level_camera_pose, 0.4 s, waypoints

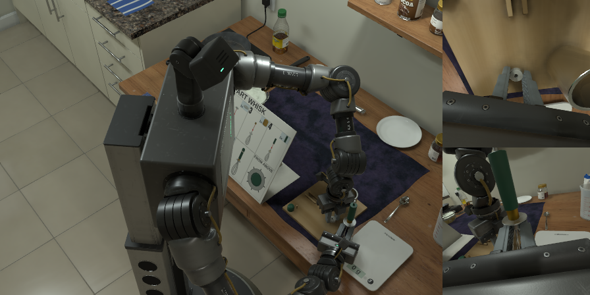R 337 1412 963, 47 2 88, 88 1 -47, 13. L 316 1541 1078, 0 100 1, 95 0 30, 22. Base. Camera 1570, -3 74 67, 100 4 0
R584853491547502588588501453013 L579885519500600501595500530022 B500500500

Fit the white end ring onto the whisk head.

R584853491547502588588501453000 L579884520500600501595500530000
